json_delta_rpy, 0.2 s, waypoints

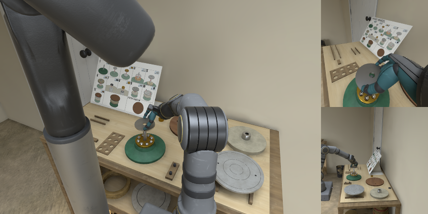R 414 312 167, -30 48 -82, 86 50 -2, 46, tips 14 2 104, 12 84 102, 5 38 53. Base. Camera -192 -19 701, 77 33 -55, 40 -91 2

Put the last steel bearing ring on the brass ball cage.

{"arm": {"position": {"x": 1.6, "y": 2.1, "z": -4.5}, "grip": 0.38, "thumb": {"thumb_x": -1.2, "thumb_y": 11.1, "thumb_z": -1.9}, "index": {"index_x": 1.3, "index_y": -21.8, "index_z": 0.0}, "middle": {"middle_x": 0.0, "middle_y": 0.1, "middle_z": 0.0}}, "base": {"forward": 0.1, "left": -0.2, "turn_left": 0.0}}
